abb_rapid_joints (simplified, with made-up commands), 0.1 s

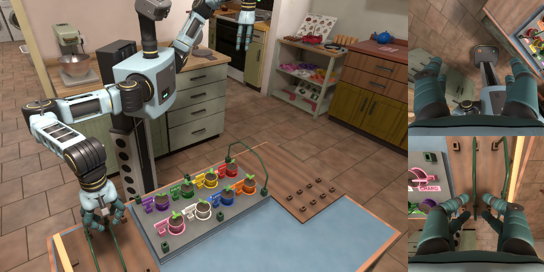R joints 86 129 -80 105 -86 96 -73, 187 -615 182, -1 0 -100, -65 -76 0, 20, tips 19 -18 131, 19 18 131, -19 18 131, -19 -18 131. L joints 158 30 -127 80 -37 106 -51, 415 185 464, 0 0 -100, 0 -100 0, 112, tips 19 66 131, 19 -66 131, -19 -66 131, -19 66 131. Torso joints 688. Base. Camera 555 -958 753, -22 79 -57, 96 28 1
T_ROB_R: MoveAbsJ [85.8,128.7,-80.4,104.8,-86.0,95.9,-72.7], v10, fine, tool0;
T_ROB_R: g_MoveTo 20.5;
T_ROB_R: Set_thumb [18.7,-18.4,131.3];
T_ROB_R: Set_index [18.6,18.3,131.4];
T_ROB_R: Set_middle [-18.6,18.2,131.3];
T_ROB_R: Set_ring [-18.6,-18.2,131.1];
T_ROB_L: MoveAbsJ [157.9,29.7,-127.1,80.5,-36.8,105.8,-51.4], v10, fine, tool0;
T_ROB_L: g_MoveTo 111.7;
T_ROB_L: Set_thumb [18.6,66.1,131.0];
T_ROB_L: Set_index [18.6,-66.1,131.0];
T_ROB_L: Set_middle [-18.6,-66.1,131.0];
T_ROB_L: Set_ring [-18.6,66.1,131.0];
Set_torso [688.1];
Set_base [0.0,0.0,0.0];

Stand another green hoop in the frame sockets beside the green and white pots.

T_ROB_R: MoveAbsJ [86.7,129.2,-83.5,105.4,-87.0,93.1,-72.8], v150, fine, tool0;
T_ROB_R: g_MoveTo 11.2;
T_ROB_R: Set_thumb [18.7,-12.4,131.3];
T_ROB_R: Set_index [18.6,12.3,131.4];
T_ROB_R: Set_middle [-18.6,12.1,131.3];
T_ROB_R: Set_ring [-18.6,-13.2,131.1];
T_ROB_L: MoveAbsJ [157.9,29.6,-127.0,80.1,-36.7,106.0,-51.5], v20, fine, tool0;
Set_torso [686.5];
Set_base [0.1,0.1,0.0];
